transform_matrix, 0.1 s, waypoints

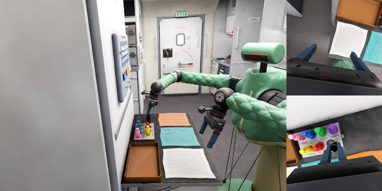R 796 -134 143, 34 -1 -94, -2 -100 0, 20. L 525 399 234, 34 0 -94, 0 -100 0, 110. Base. Camera 776 1135 694, 4 -95 -31, -100 -2 -5
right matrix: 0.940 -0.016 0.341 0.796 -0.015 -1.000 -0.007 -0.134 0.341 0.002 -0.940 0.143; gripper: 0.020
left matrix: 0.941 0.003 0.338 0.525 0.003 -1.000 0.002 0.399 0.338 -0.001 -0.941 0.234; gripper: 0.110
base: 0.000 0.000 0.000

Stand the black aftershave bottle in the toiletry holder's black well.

right matrix: 0.938 -0.013 0.347 0.799 -0.012 -1.000 -0.006 -0.114 0.347 0.001 -0.938 0.141; gripper: 0.014
left matrix: 0.943 0.002 0.334 0.525 0.003 -1.000 -0.003 0.399 0.334 0.004 -0.943 0.235
